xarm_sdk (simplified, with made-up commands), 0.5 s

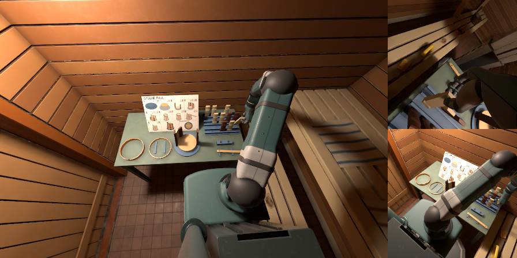R 541 -220 997, 37 14 -92, -93 2 -37, 7, tips 15 35 124, 24 57 125, 7 57 125. Base. Head -4 58. Camera 9 168 1744, 53 -4 -85, -7 -100 0
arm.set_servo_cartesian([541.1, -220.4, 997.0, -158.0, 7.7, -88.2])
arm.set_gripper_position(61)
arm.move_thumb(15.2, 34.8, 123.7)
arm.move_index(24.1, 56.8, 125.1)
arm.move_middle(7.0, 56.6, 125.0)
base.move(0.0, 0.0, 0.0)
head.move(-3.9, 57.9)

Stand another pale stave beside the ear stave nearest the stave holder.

arm.set_servo_cartesian([533.0, -187.9, 1094.3, -155.5, 9.5, -75.1])
arm.set_gripper_position(0)
arm.move_thumb(16.9, 46.6, 119.7)
arm.move_index(23.0, 51.5, 123.3)
arm.move_middle(6.3, 50.2, 122.2)
